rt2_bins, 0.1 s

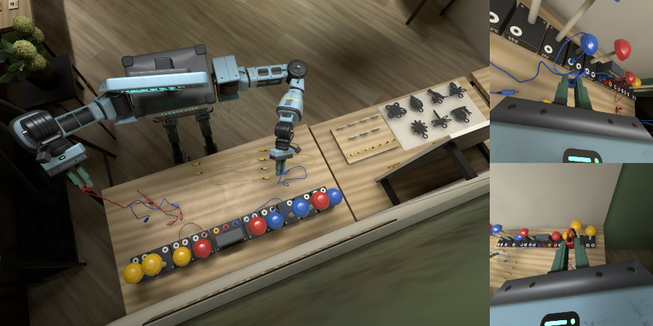R 516 -303 1374, 74 26 -62, 33 -94 0, 13. L 504 403 980, 75 -21 -63, 13 -88 46, 13. Base. Camera 848 85 2208, -33 13 -94, 24 97 5

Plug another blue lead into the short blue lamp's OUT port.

0 128 128 128 128 128 128 255 143 117 116 136 131 125 255 128 128 128
